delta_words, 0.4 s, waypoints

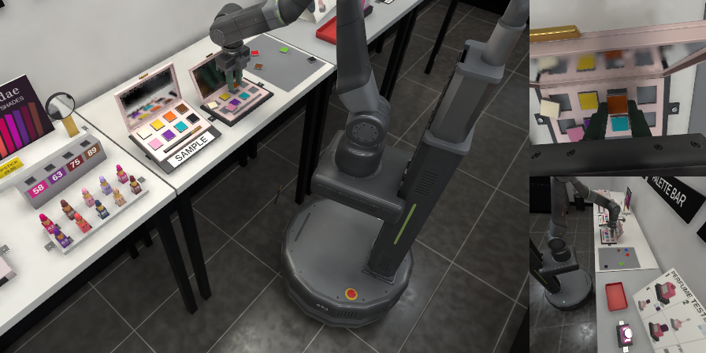R -90 803 1076, 1 100 0, 65 0 76, 28. Camera 1708, 1 77 64, 100 -1 0

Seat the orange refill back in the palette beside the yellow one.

R down 11 ccw 1 tipleft 1 close 2
